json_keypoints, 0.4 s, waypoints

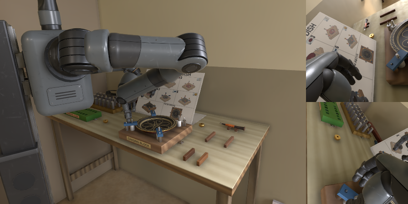R 328 101 107, 0 0 -100, 37 93 0, 37, tips 17 20 123, 26 73 124, 6 73 125, -13 40 67. L 529 281 151, -1 0 -100, -82 57 0, 36, tips 17 -20 124, 26 -73 125, 6 -73 124, -13 -40 67. Base. Camera -9 -776 469, 46 84 -29, 87 -49 -4
{"right": {"points": [327.9, 101.2, 227.2, 317.8, 74.7, 107.3, 338.6, 127.4, 107.2], "thumb": [17.0, 20.0, 123.4], "index": [25.9, 73.3, 124.4], "middle": [5.6, 73.0, 124.5], "ring": [-13.1, 40.0, 66.6]}, "left": {"points": [530.1, 281.1, 271.4, 506.4, 296.6, 151.5, 552.4, 264.5, 151.3], "thumb": [17.2, -20.3, 123.7], "index": [25.9, -72.8, 124.9], "middle": [5.6, -72.8, 124.5], "ring": [-13.1, -40.1, 66.6]}, "base": [0.0, 0.0, 0.000]}

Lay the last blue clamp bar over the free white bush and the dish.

{"right": {"points": [327.4, 101.7, 271.5, 317.3, 75.1, 151.5, 338.2, 127.7, 151.5], "thumb": [17.1, 20.0, 123.5], "index": [25.7, 73.4, 124.4], "middle": [5.6, 72.5, 124.5], "ring": [-13.2, 40.0, 66.7]}, "left": {"points": [530.0, 281.2, 272.1, 506.3, 296.7, 152.2, 552.3, 264.6, 152.0], "thumb": [17.2, -20.2, 123.7], "index": [25.4, -73.0, 124.8], "ring": [-13.3, -40.1, 66.3]}}
